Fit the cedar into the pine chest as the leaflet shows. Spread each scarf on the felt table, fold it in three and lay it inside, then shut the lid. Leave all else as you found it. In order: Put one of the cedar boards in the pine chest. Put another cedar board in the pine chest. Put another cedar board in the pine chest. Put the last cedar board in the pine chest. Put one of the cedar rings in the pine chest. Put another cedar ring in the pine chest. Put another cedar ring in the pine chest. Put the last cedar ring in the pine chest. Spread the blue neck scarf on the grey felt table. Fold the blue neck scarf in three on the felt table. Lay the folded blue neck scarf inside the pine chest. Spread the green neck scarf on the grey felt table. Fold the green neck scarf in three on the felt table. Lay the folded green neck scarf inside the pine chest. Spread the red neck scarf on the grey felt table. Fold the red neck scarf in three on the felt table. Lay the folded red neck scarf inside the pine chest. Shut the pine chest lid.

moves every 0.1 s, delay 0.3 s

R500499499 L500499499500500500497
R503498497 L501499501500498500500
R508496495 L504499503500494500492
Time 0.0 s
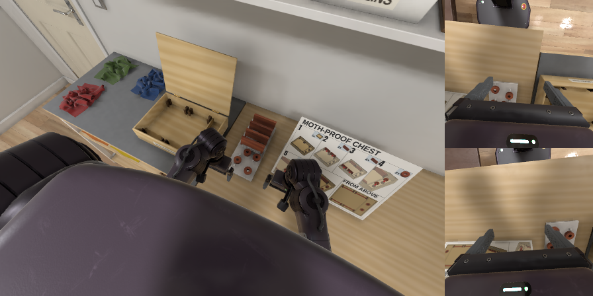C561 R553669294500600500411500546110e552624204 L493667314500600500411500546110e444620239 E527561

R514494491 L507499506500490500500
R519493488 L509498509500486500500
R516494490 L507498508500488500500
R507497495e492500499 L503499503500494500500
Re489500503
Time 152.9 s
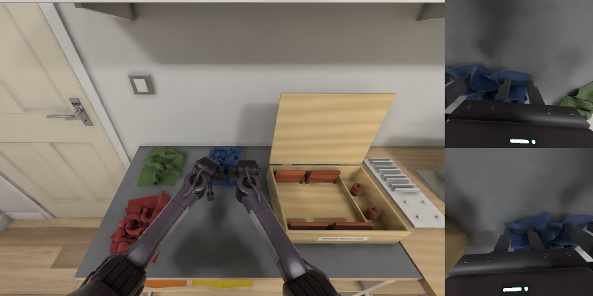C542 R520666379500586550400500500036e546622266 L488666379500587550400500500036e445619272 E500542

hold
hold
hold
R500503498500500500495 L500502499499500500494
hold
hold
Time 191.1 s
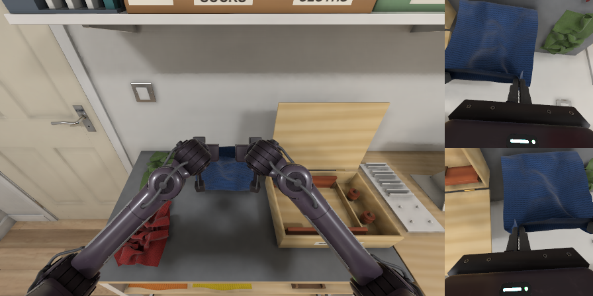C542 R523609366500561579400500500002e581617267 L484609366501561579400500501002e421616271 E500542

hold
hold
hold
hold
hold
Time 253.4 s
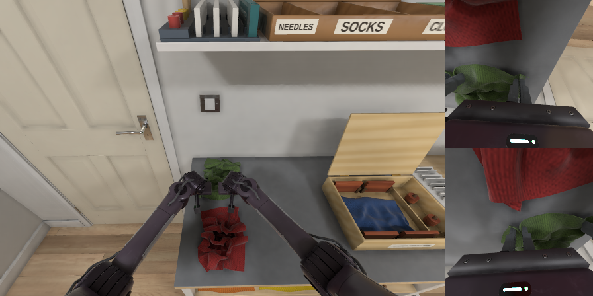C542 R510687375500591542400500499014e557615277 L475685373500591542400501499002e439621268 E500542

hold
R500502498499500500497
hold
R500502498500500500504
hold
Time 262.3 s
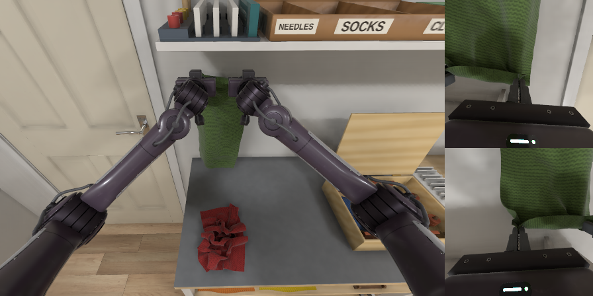C543 R518564406499518598400500499002e582587295 L481564406500518598400500500002e424593293 E500542

hold
hold
hold
hold
hold
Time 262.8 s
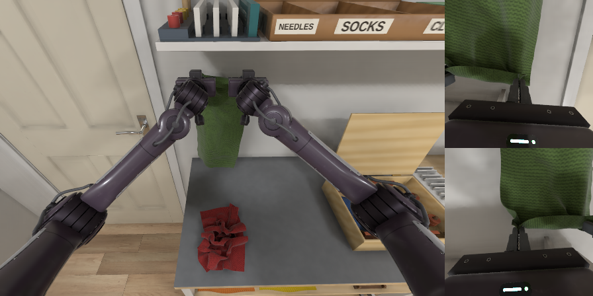C543 R518564406499518598400500499002e582587295 L481564406500518598400500500002e424593293 E500542

hold
hold
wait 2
B500496500
B500487500
L502499499 B500476500
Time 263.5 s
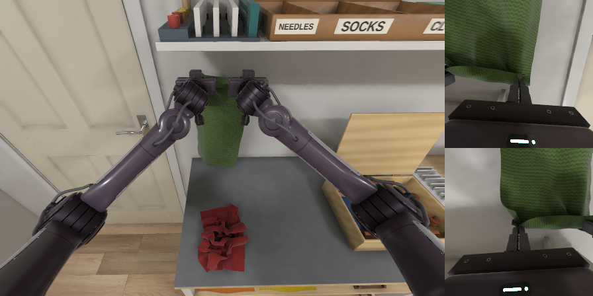C543 R518564406499518598400500499002e582587295 L481564406500518598400500500002e424593293 E500542

B499467499
B499458499
B499451499
B500445499
B500442499
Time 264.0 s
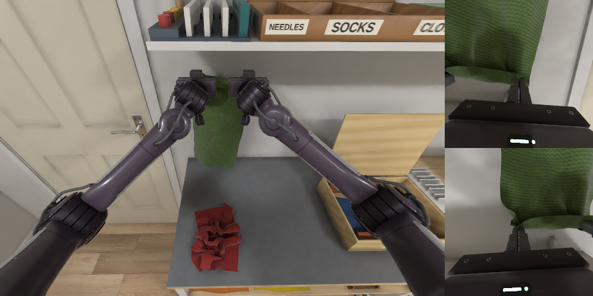C543 R519564406500518598400500500002e584587294 L482565406500518598400501500002e426593293 E500542

B499441499
B499441499
B499443499
B499446499
B499452499
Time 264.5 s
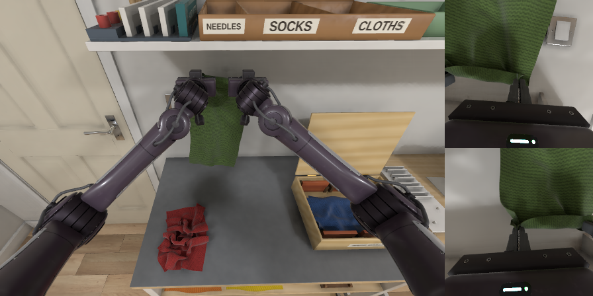C543 R518564406499518598400500499002e582587295 L481565406500518598400500500002e424593293 E500542

B500460500
B500469500
B500478500
B500488500
hold
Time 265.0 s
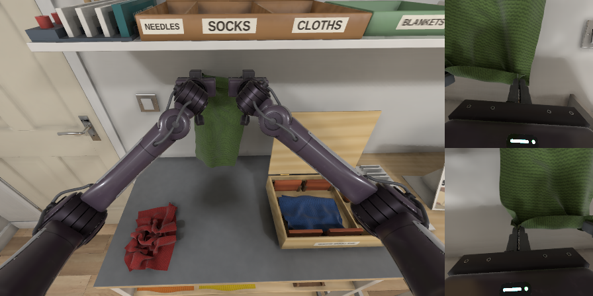C543 R518564406499518598400499499002e580587295 L481564406500518598400500500002e422593293 E500542

hold
hold
hold
hold
hold
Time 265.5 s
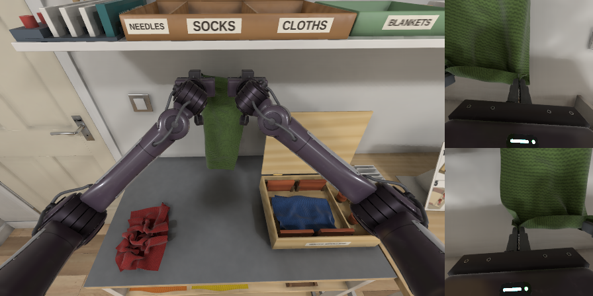C543 R518564406499518598400500499002e581587295 L481564406500518598400500500002e424593293 E500542

hold
hold
hold
hold
hold
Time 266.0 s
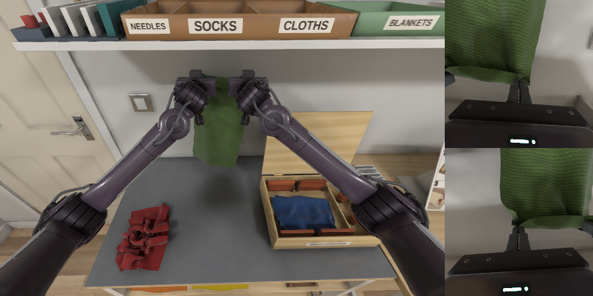C543 R518564406499518598400500499002e581587295 L481564406500518598400500500002e424593293 E500542

hold
hold
hold
hold
hold
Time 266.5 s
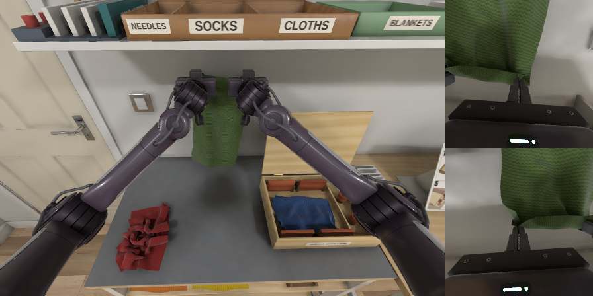C543 R518564406499518598400500499002e582587295 L481564406500518598400500500002e424593293 E500542

hold
hold
hold
hold
hold
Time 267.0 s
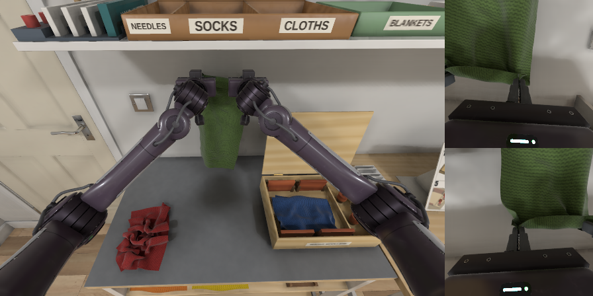C543 R518564406499518598400500499002e582587295 L481564406500518598400500500002e424593293 E500542

hold
hold
hold
hold
hold
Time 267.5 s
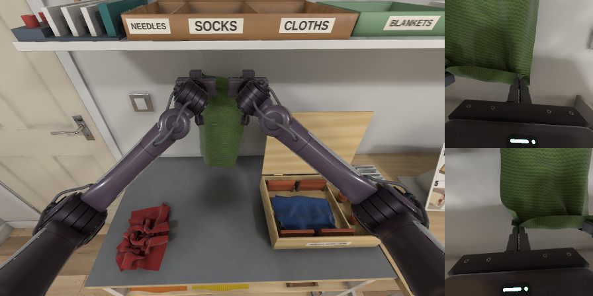C543 R518564406499518598400500499002e582587295 L481564406500518598400500500002e424593293 E500542

hold
hold
hold
hold
hold
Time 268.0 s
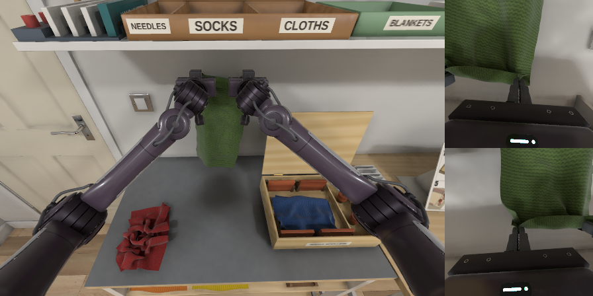C543 R518564406499518598400500499002e582587295 L481564406500518598400500500002e424593293 E500542

hold
hold
hold
hold
hold
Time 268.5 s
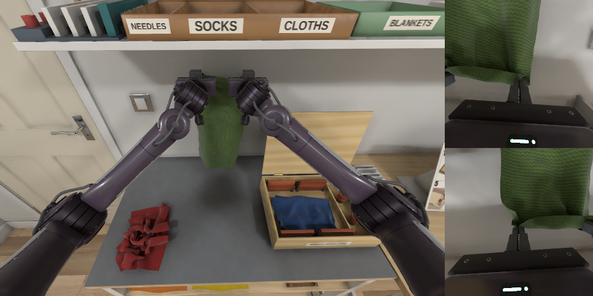C543 R518564406499518598400500499002e582587295 L481564406500518598400500500002e424593293 E500542

hold
hold
hold
hold
hold
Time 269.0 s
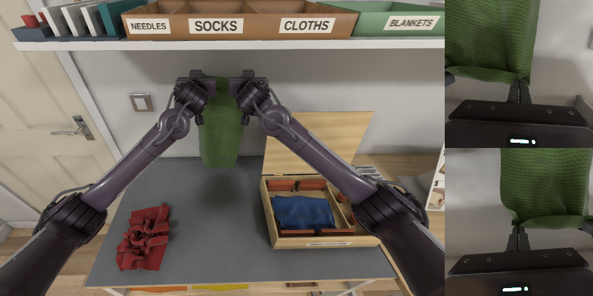C543 R518564406499518598400500499002e582587295 L481564406500518598400500500002e424593293 E500542

hold
hold
R500502501 L500502501
R500505504499500500500 L500505504499500500500
R500508507 L500508507
R501510509499500500500 L500511509498500500500
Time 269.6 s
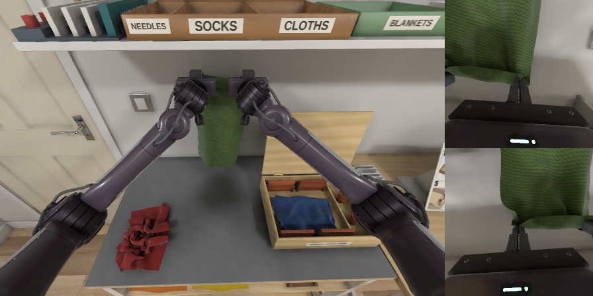C543 R518564406499518598400500499002e582587295 L481565406500518598400500500002e424593293 E500542

R501512508498500500500 L500512507
R501513505498500500500 L500513504498500501500
R500514501498500500500 L500514501498500501500
R500515498497500500500 L501515498497500500500
R500515495497500500500 L500515495497500500500
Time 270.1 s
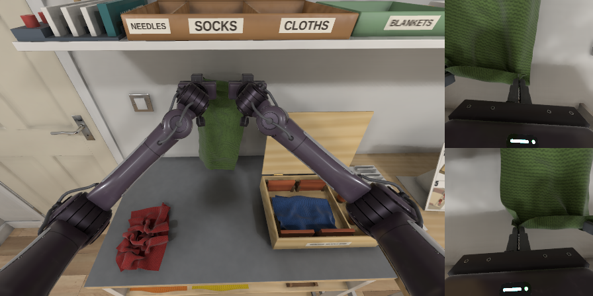C543 R519571411499521598400500499002e579588295 L481571411500521598400500500002e427594293 E500542

R501515493497500500500 L500515492497500500500
R501516489497500500500 L499516488497500500500
R500517486496500500500 L500517485496500500500
R499518482496500500500 L500517482496500500500
R500516480496500500500 L500516480496499500500
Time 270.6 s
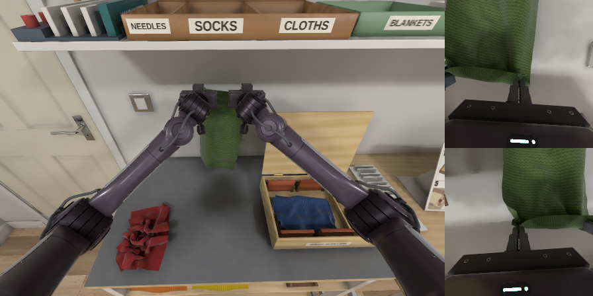C543 R519580409499526596400500499002e580592293 L482580408500526596400500500002e426597291 E500542

R501516479496500500500 L500517479496500500500
R501517479496500500500 L500517479496500500500
R500517479495500500500e505507492 L500517479495500500500
R500517479495500500500e505506493 L500517479495500500500
R500517479496500499500e504509491 L500516480496500500500
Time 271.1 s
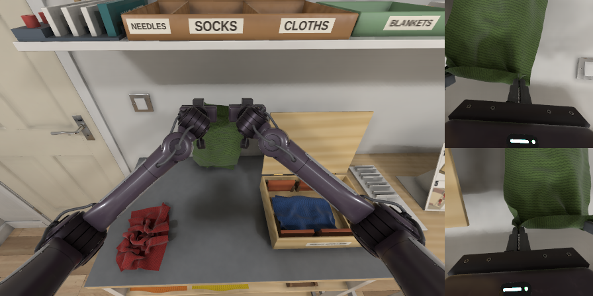C543 R519589400499533594400499499002e583596289 L482589399500533594400500500002e423602287 E500542

R499517479496500500500e502510491 L500516480496500500500
R500516479495500500500 L499517479495500500500
R500517479495500500500 L500517479495500500500
R500517479496500500500 L500516479496499500500
R500516479496500500500 L500517479496500500500
